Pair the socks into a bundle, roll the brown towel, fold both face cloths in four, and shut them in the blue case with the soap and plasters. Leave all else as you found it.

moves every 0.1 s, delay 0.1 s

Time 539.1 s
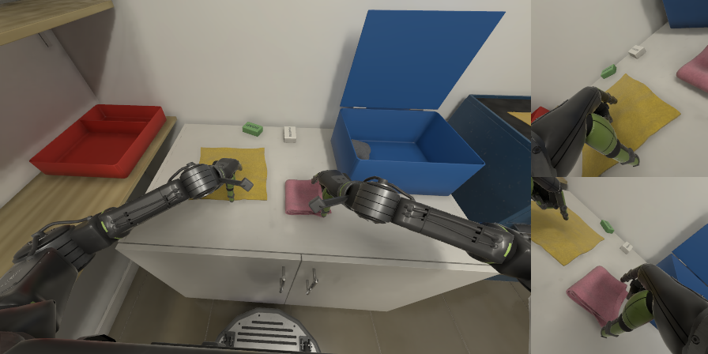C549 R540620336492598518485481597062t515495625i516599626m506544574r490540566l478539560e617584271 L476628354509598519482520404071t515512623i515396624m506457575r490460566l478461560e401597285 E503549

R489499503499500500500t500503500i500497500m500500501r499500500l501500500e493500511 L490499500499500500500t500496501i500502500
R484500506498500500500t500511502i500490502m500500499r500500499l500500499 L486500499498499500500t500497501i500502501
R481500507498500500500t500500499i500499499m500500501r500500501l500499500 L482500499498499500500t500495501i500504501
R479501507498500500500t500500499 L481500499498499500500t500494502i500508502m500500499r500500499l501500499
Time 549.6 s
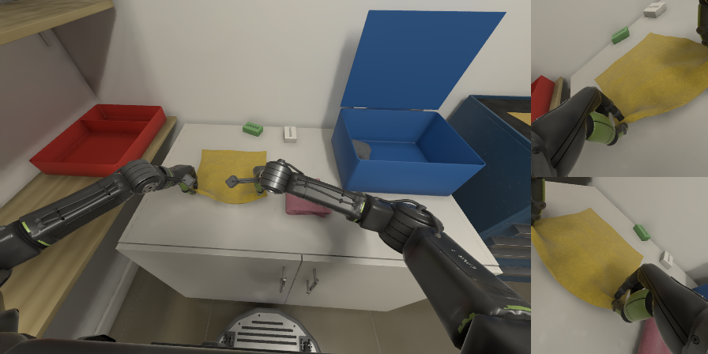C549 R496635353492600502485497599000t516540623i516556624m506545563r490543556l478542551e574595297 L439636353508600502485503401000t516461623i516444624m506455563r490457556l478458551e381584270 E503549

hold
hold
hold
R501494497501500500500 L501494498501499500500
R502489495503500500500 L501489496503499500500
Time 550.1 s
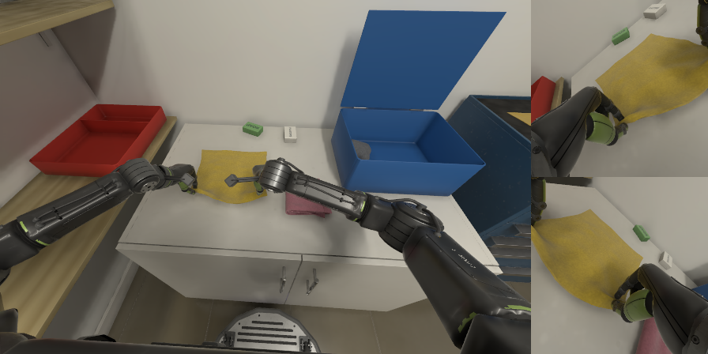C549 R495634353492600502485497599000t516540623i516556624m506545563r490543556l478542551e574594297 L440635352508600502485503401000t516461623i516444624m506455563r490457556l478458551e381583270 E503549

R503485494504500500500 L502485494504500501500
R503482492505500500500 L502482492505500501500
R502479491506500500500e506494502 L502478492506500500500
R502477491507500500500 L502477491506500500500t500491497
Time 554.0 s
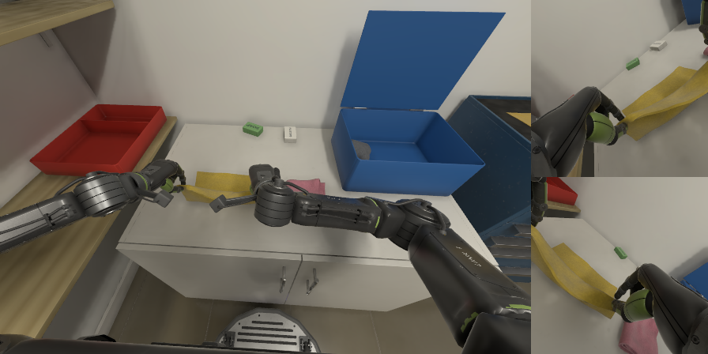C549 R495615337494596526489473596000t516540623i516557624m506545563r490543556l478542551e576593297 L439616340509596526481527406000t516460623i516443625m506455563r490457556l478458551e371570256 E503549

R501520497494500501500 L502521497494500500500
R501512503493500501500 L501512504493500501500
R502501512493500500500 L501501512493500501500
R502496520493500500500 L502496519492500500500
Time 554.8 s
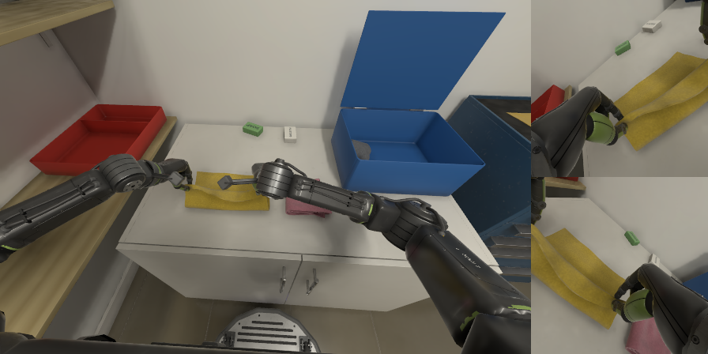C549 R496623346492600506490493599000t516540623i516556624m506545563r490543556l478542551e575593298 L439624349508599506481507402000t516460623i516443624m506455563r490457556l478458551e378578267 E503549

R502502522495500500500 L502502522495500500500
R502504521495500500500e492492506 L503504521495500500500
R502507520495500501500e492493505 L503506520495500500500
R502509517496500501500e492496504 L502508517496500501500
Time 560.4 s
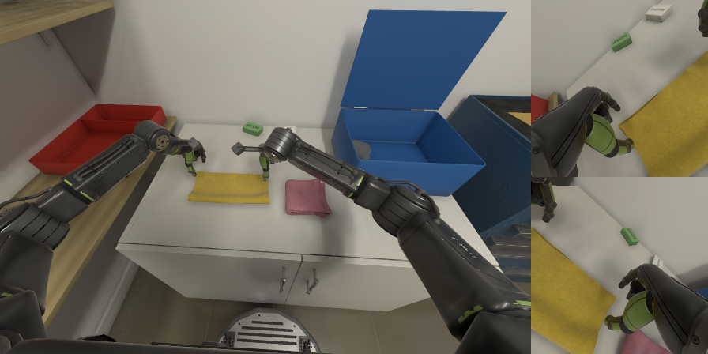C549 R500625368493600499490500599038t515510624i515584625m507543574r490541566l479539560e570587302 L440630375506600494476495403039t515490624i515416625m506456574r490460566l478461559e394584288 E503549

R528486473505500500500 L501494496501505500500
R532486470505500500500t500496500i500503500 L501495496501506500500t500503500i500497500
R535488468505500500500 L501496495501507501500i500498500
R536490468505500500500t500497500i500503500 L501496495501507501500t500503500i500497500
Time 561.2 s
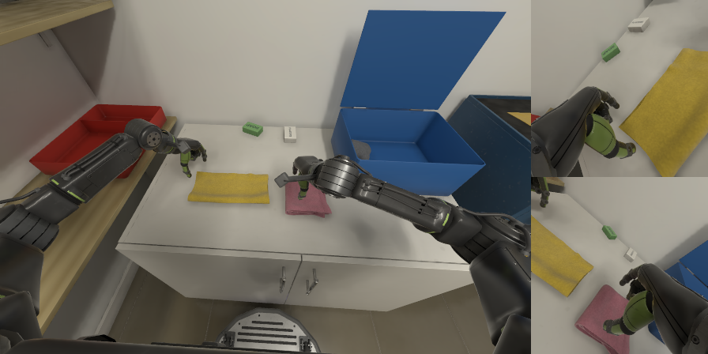C549 R527616344493598516490484598049t515503625i515591625m507543574r490541566l479539560e602588286 L440627372504600496458498409049t515497624i515409625m506456574r490460566l478461559e391582287 E503549

R532496474504500500500 L501497496501508500500t500502500
R532496474504499499500t500498500i500502500 L501497496501508500500t500502500i500498500
R532497474504499499500t500498500 L500497496501509501500
R531498475504500500500t500498500i500502500 L500498495501509501500t500502500i500498500
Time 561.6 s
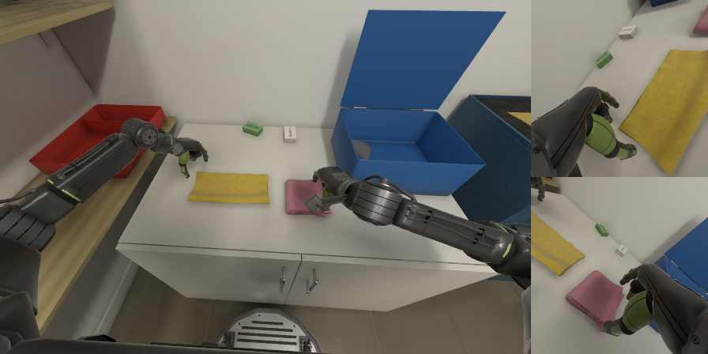C549 R541615333494597522489477597052t515501625i515593625m507543574r490541566l479539560e616584272 L440626371503600497447499415052t515499624i515407625m506456574r490460566l478461559e391582286 E503549

R529498477503500500500 L500498496501508500500
R526498480502500500500t500499500 L500499496501507500500
R519499485502500500500 L500499497500506500500
R513499489 L500499498500504500500
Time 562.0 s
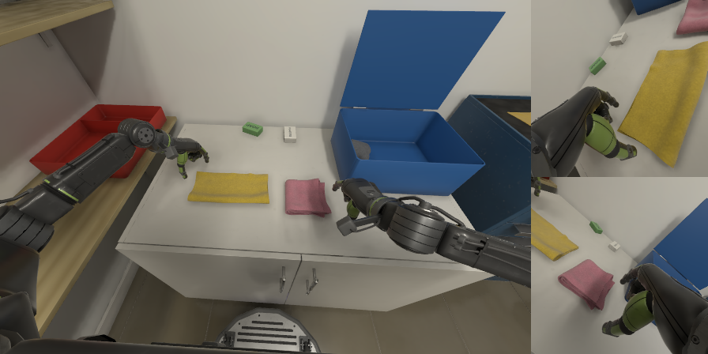C549 R553614325494596527490472596054t515500625i515594625m507543574r490541566l479539560e627577256 L440626370502600498437500422054t515501624i515406626m506456574r490460566l478461559e390582286 E503549

R507499494 L501499499500502500500
hold
hold
hold
hold
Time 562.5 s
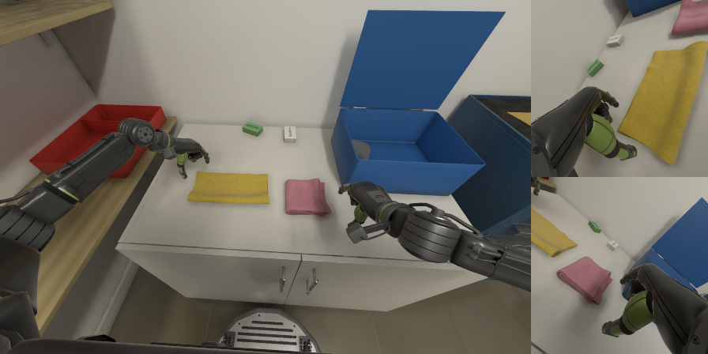C549 R555614323494596528489472595054t515499625i515594625m507543574r490541566l479539560e630573251 L440626370502600498435500424054t515501624i515406626m506456574r490460566l478461559e390582286 E503549

hold
L499499499
hold
L499499499
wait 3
Lt500501500i501498500m499500504r500500501
Lt500505500i503494500m499497521r500502512l501501504
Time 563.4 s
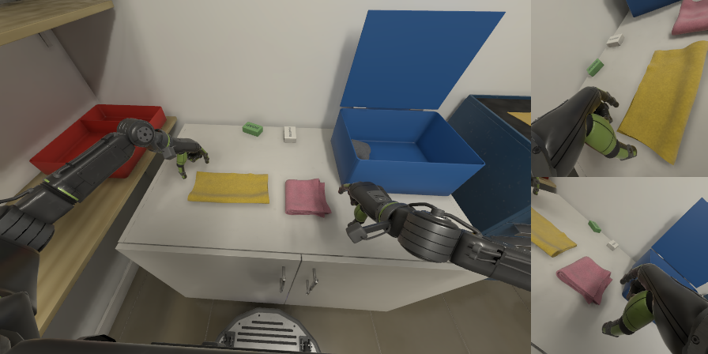C549 R555614323494596528489472595054t515499625i515594625m507543574r490541566l479539560e630573251 L440626370502600498435500424054t515501624i515406626m506456574r490460566l478461559e390582286 E503549

Lt500509499i505492499m498476542r498488541l501499526
Lt500509499i505492499m498445544r497454553l497476546
Lt500506499i503494499m499448527r497436539l492441538
Lt500503499m500464507r499448513l492439515
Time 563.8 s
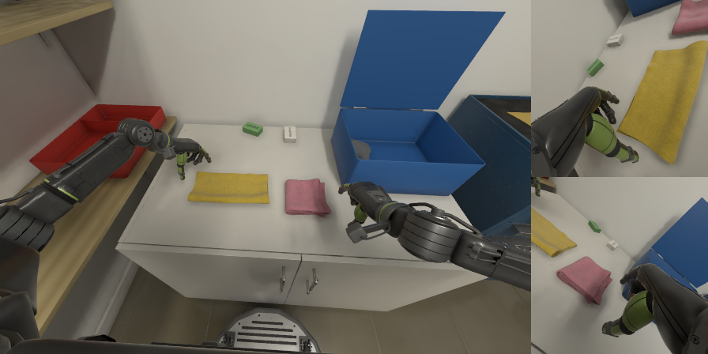C549 R555614323494596528489472595054t515499625i515594625m507543574r490541566l479539560e630573251 L440626370502600498435499424079t515509624i520397625m504433618r488447609l479459589e390582286 E503549

Lm500484500r501478499l496464498
Lr501491498l500488495
Ll501494497
hold
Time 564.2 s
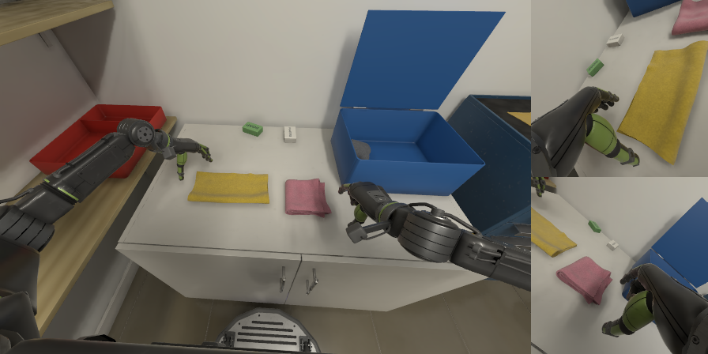C549 R555614323494596528489472595054t515499625i515594625m507543574r490541566l479539560e630573251 L440626370502600498435500424096t515512623i521394624m504395626r488397622l471400605e390582286 E503549

hold
hold
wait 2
L500499498500503500500t500499501i500501501m500501500r500501500l500501501
L500499497500505500500t500497501i500503501m500503499r500503500l500502501
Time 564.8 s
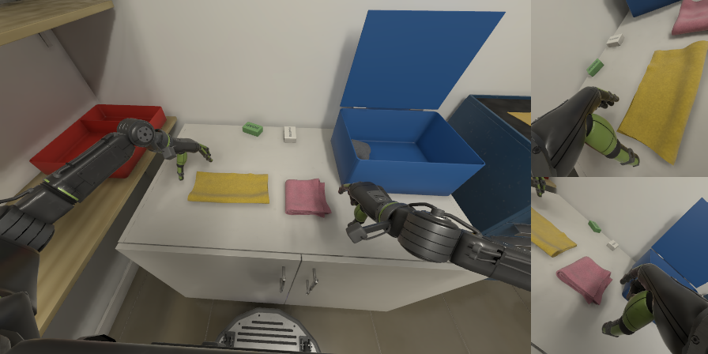C549 R555614323494596528489472595054t515499625i515594625m507543574r490541566l479539560e630573251 L440626370502600498435499424096t515512623i521394624m504394626r488394622l472396602e390582286 E503549

L501499497501507499500m500503500
L501499497501509499500t500495501i500505501m500505500r500505500l500503502
L501500497500511500500t500493502m500501500
L501500497500511500500t500489502i500505501m500501500r500505500l500502501
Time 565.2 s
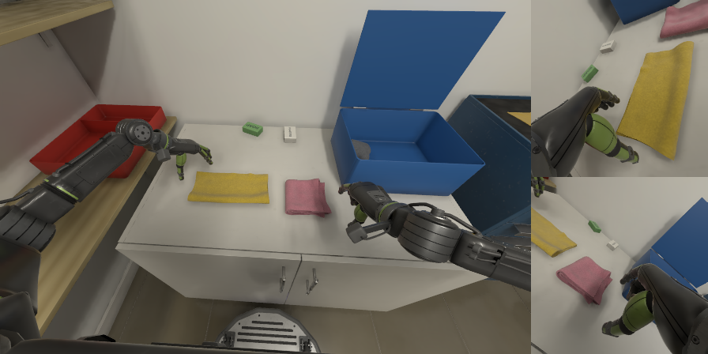C549 R555614323494596528489472595054t515499625i515594625m507543574r490541566l479539560e630573251 L440626369502600498426500432093t515508624i521400626m504399625r488399622l472400605e390582286 E503549

L501500496500511499500t500498500i500499500l500502501
L501501495500511499500t500497500i500501500m500502500r499504500l500503501
L501501495500511500500t500501499i500503499m500505500r499504500l500502501
L501501496501511500500t500498499m500505500r500505500l500502501
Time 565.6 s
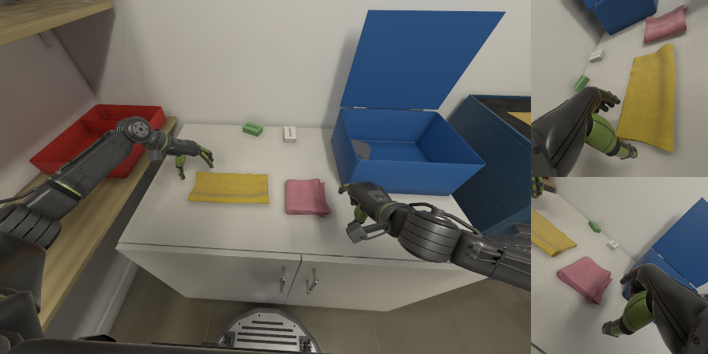C549 R555614323494596528489472595054t515499625i515594625m507543574r490541566l479539560e630573251 L440627367503600498416501446086t515501625i521402626m504400625r487403622l472403606e392582288 E503549

L501501497501511500500t500498499i500503499m500505500r500504500l500503502
L501502496500510500500t500496500i500505500m500505500r500505500
L502502496500510500500t500495500i500506500m500505500r500504500l500503501
L501502496500510500500t500494500i500507500m500505500r500505500l500506502
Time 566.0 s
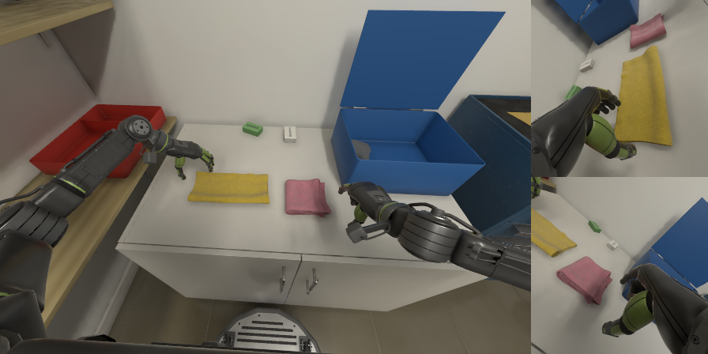C549 R555614323494596528489472595054t515499625i515594625m507543574r490541566l479539560e630573251 L441628366502600498409501460076t515498624i521408625m504407625r487409622l472407608e394583289 E503549

L501502497500510500500t500495500i500506500m500505500r500504500
L502503497500510500500t500495500i500506500m500505500r500505500l500506501
L502504496500509500500t500495500i500505500m500505500r500504500l500504500e505498506
L501505496500509500500t500496500i501506500m500505500r500505500l500504500
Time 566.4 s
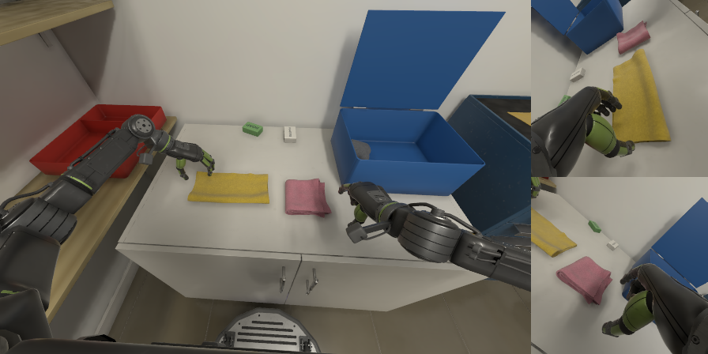C549 R555614323494596528489472595054t515499625i515594625m507543574r490541566l479539560e630573251 L442630365502600498403501474062t515492624i520416625m504413625r487415622l472414610e396583291 E503549

L501506496500509500500t500496500m500505500r500504500l500503500
L503507496500509499500t500496500i500505500m500505500r500505500l500504500
L502508496500509500500t500496500m500505500r500504500l500504500
L502508497500509500500t500496500i500505500m500505500r500505500l500504500
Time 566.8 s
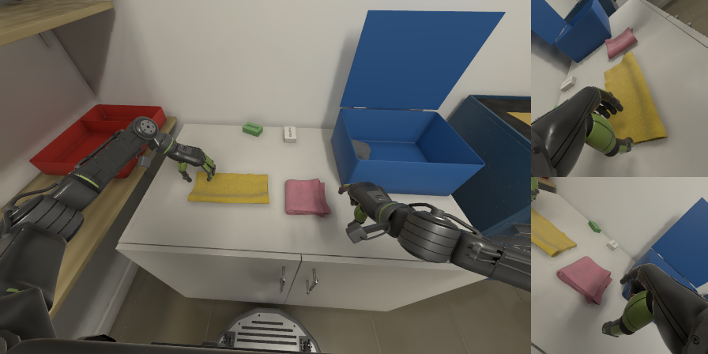C549 R555614323494596528489472595054t515499625i515594625m507543574r490541566l479539560e630573251 L442633364503600497401502487051t515487624i521422625m504419625r487421622l472419609e399584293 E503549

L502507497500508500500t500496500m500505500l500503500
L501507497500506500500t500496500i500503500m500505500r500503500l500503500
L501505498500505500500t500499500i500499500m500501500r500502500
L501503498500504500500t500496500i500502500m500501500
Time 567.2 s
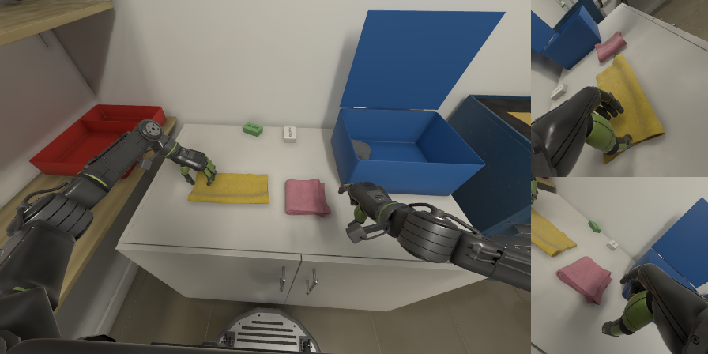C549 R555614323494596528489472595054t515499625i515594625m507543574r490541566l479539560e630573251 L443637363502600497400502498041t515482624i521426625m504425625r488425622l472423609e402585295 E503549

L500501499t500498500i500501500m500501500
Lt500496500i500502500m500502500
Lt500499500i500499500m500501500
Li500499500
L500499499t500501500
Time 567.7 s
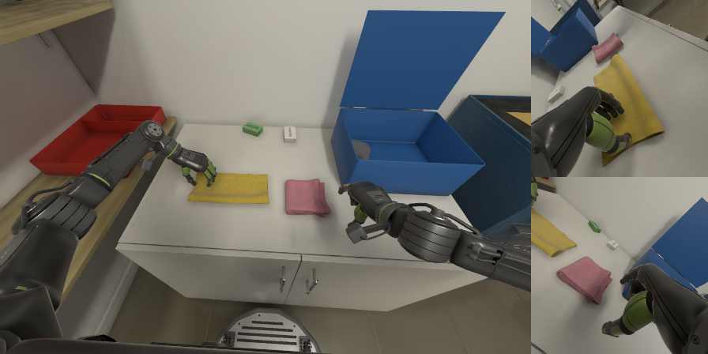C549 R555614323494596528489472595054t515499625i515594625m507543574r490541566l479539560e630573251 L443637363502600497400502501037t515479624i521426625m504427625r488426622l472424609e403585296 E503549

L500501499
L501503500
L501504501
L501504501
L501504500i500501500
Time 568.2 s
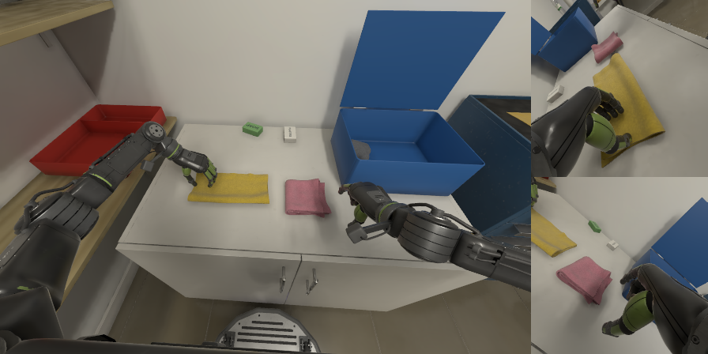C549 R555614323494596528489472595054t515499625i515594625m507543574r490541566l479539560e630573251 L444639363502600497400502501038t515480624i521426625m504427625r488426622l472424609e404585296 E503549

L500504500
hold
hold
hold
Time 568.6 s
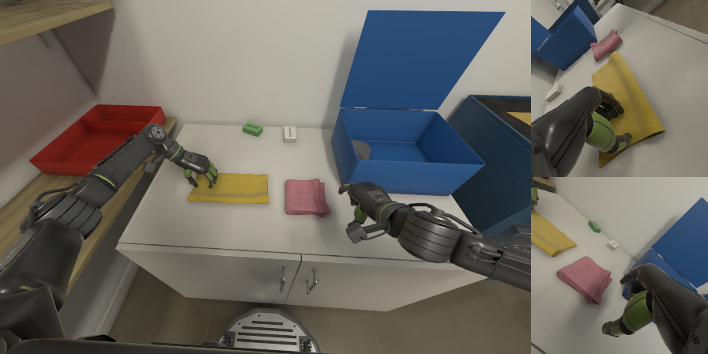C549 R555614323494596528489472595054t515499625i515594625m507543574r490541566l479539560e630573251 L444641363502600497400502501038t515480624i521427625m504427625r488426622l472424609e405586297 E503549

L500499499
L500500499
L500501499
L500501499
L500501499
hold
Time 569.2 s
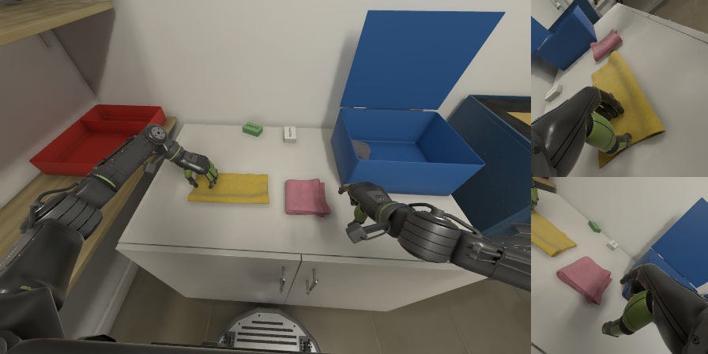C549 R555614323494596528489472595054t515499625i515594625m507543574r490541566l479539560e630573251 L444641363502600497400502501038t515480624i521427625m504427625r488426622l472424609e405586297 E503549

L500501499
hold
L500501499t500497500m500501500r500506500l500506500
L500502499t500491499i500504500m500502500
Lt501485497i500507499m500504499
Lt501486497i500507499m500504499r500503500l500503500
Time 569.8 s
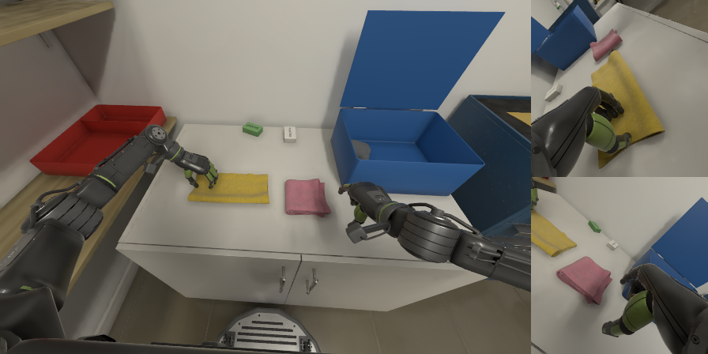C549 R555614323494596528489472595054t515499625i515594625m507543574r490541566l479539560e630573251 L444641363502600497400502501034t515477624i521428625m504428625r488430622l472428609e405586297 E503549

Lt501489497i500507498m500504499r500503500l500503500
Lt500496499i500504499m500503500r500503500l500504500
L499501499t500501501i500501500r500503500
Lt499504502
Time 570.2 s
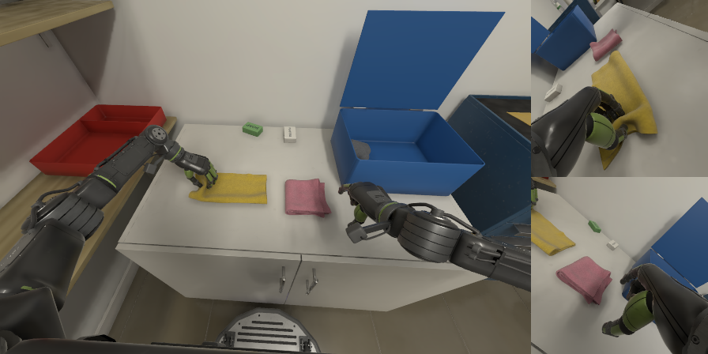C549 R555614323494596528489472595054t515499625i515594625m507543574r490541566l479539560e630573251 L444642363502600497400502501015t516464621i521435624m504433624r488434622l472432609e405586297 E503549

L500501499t499505502i500499501m500500501r500502500l500502500
L499502499t499505501r500502500
L499502499t500504501r500501500
Lt500505501r500499500l501498500
Lt500502501i500498501r500501500l501500500
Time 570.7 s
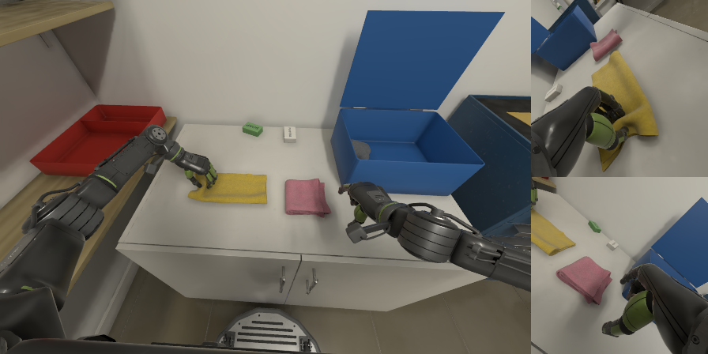C549 R555614323494596528489472595054t515499625i515594625m507543574r490541566l479539560e630573251 L444642364502600497400502501019t515469623i521435625m504434624r488436622l472434609e405586297 E503549

Lt500497500i500501500
Lt501493499i500503500m500501500
Lt500493498m500502500l500501500
Lt501490497i500506499m500503500r500502500l500502500
Lm500503500
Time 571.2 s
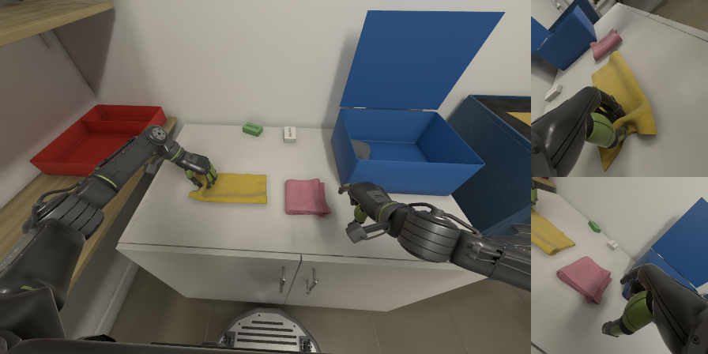C549 R555614323494596528489472595054t515499625i515594625m507543574r490541566l479539560e630573251 L444642364502600497400502501013t516464622i521436625m504435624r488437622l473435609e405586297 E503549

Lt501492498r500502500
Lt501492498i499506499m500503500l500501500
Li499506498m500503499r500502500l500501500
Lt501492497i499506498m500503499l500502500
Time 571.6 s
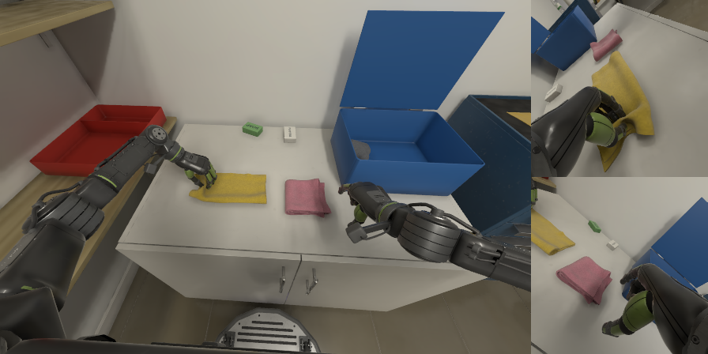C549 R555614323494596528489472595054t515499625i515594625m507543574r490541566l479539560e630573251 L444642364502600497400502501007t515460622i521438625m504437624r488439622l473437609e405586297 E503549

Li500506498m500503499r500502500
hold
Lt502493498
hold
hold
Ll500501500
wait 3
L499503499
hold
hold
L499499499
L499496499
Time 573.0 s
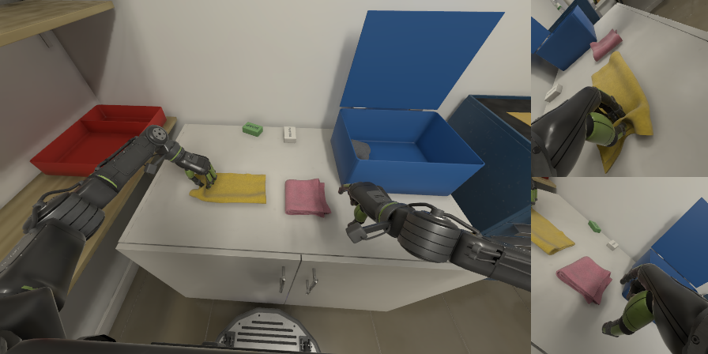C549 R555614323494596528489472595054t515499625i515594625m507543574r490541566l479539560e630573251 L444642364502600497400502501006t515459622i521439624m504438624r487441622l473440609e405586297 E503549

L499492499500500501500r500501500
L500487499
L501484499
L501483499
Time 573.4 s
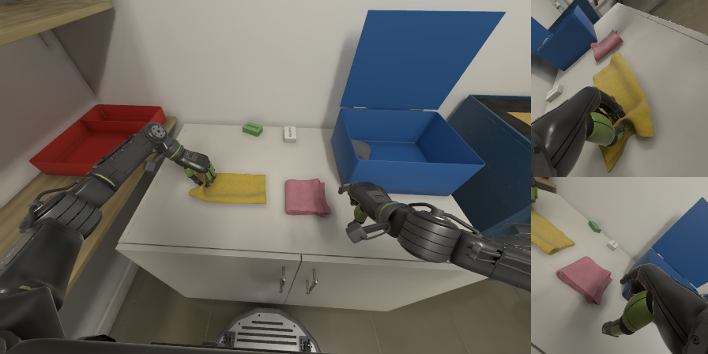C549 R555614323494596528489472595054t515499625i515594625m507543574r490541566l479539560e630573251 L444639363501600497400501501006t515459622i521439624m504438624r487441622l473440609e404585297 E503549

L502484499
L503485499
L505485499
L507485499
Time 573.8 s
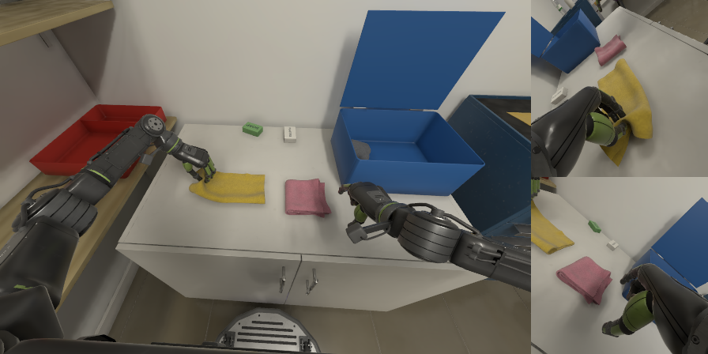C549 R555614323494596528489472595054t515499625i515594625m507543574r490541566l479539560e630573251 L445633363501600497400501501006t515459622i521439624m504438624r487442622l473440609e403583297 E503549

L508487498
L508489498
L506491499
L504493499
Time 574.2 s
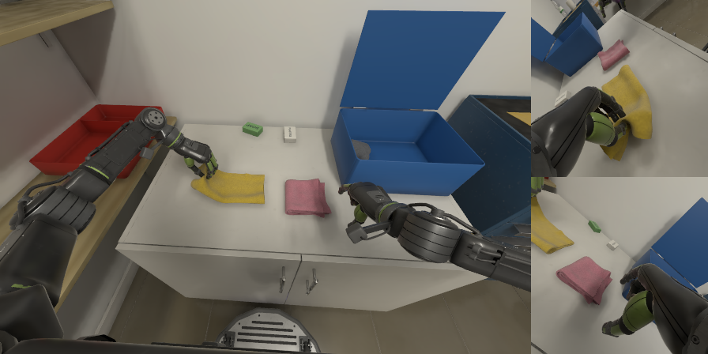C549 R555614323494596528489472595054t515499625i515594625m507543574r490541566l479539560e630573251 L448627363501600497400501501006t515459622i521439624m504438624r488442622l473440609e403582297 E503549

L502496499
hold
hold
hold
L503498499500500501500
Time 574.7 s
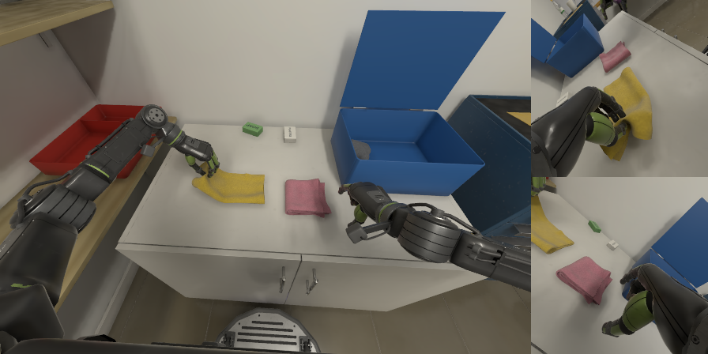C549 R555614323494596528489472595054t515499625i515594625m507543574r490541566l479539560e630573251 L449626363501600497400501501006t515459622i521439624m504438624r488442622l473440609e403582298 E503549

L507496499500500503500
L511494498500500504500
L514494498500500505500
L516495497500500506500m500503500
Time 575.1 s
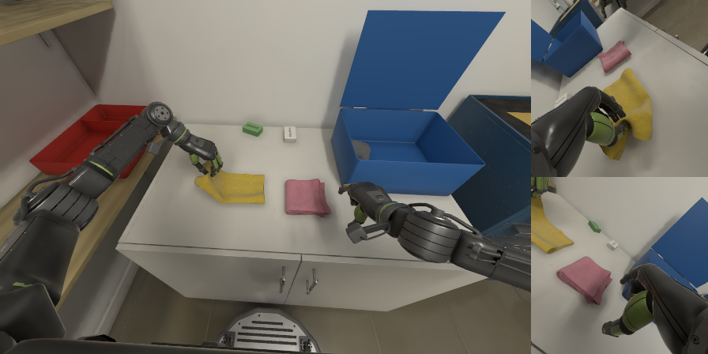C549 R555614323494596528489472595054t515499625i515594625m507543574r490541566l479539560e630573251 L453624363497600497400497501006t515459622i521439624m504438624r488442622l473440609e404581299 E503549

L517496498500500506500
L518498498500500506500t502492497
L518500497500500506500i499506499r500501500l500501500
L518501497501500505500t502491497
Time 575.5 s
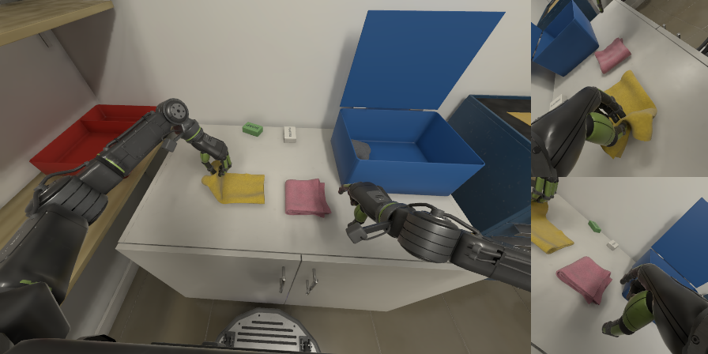C549 R555614323494596528489472595054t515499625i515594625m507543574r490541566l479539560e630573251 L460624362488599496401488501005t515460622i521440624m504439625r488442622l473440609e408580302 E503549

L518502498501500505500
L518503498500500505500i500506498m500503499r500501500e512496508
L517505498500500506500l500501500
L516507498500500506500t502490497
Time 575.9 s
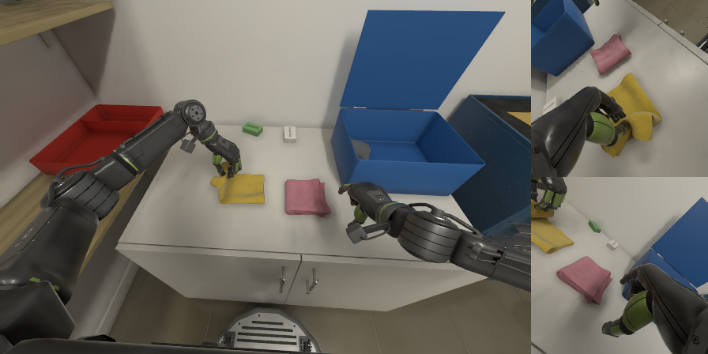C549 R555614323494596528489472595054t515499625i515594625m507543574r490541566l479539560e630573251 L468625362480598497402480501005t515460622i521440625m504440625r488443622l472441609e413579305 E503549

L515508498501500505500i500506498m500503499
L514510497501500505500
L513511497500500505500i500507498m500504499r500501500
L511510498500500504500
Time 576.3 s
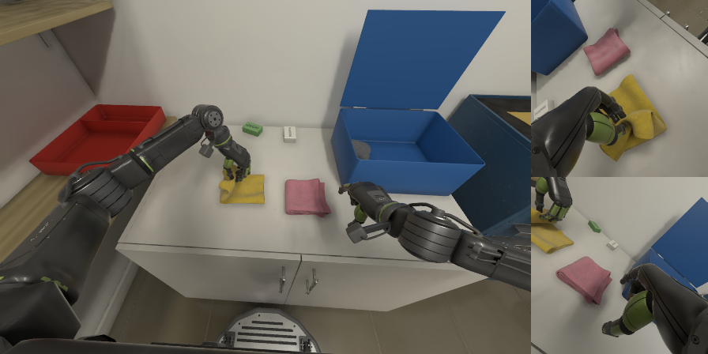C549 R555614323494596528489472595054t515499625i515594625m507543574r490541566l479539560e630573251 L474629361472596497404472501005t515460623i521440625m504440625r488443622l472442609e419579307 E503549

L509508498500500503500l500501500
L506507498500500502500t502489496i499507498r500501499
L504505498501500501500
L502502499501500501500r500501500
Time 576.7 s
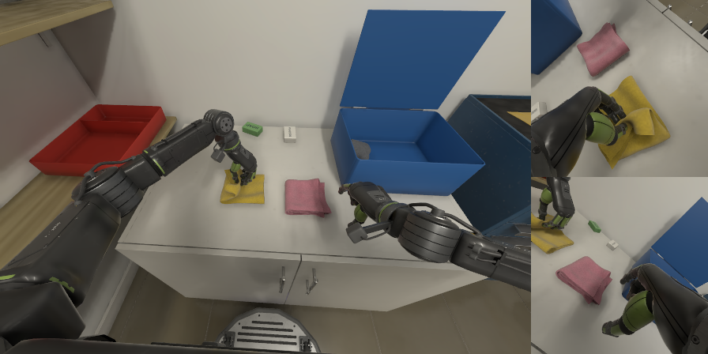C549 R555614323494596528489472595054t515499625i515594625m507543574r490541566l479539560e629573251 L477633361467595497405468501004t515460623i521441625m504440625r488445621l472443609e423580308 E503549

hold
L499499500500500500500
Li500507498
hold
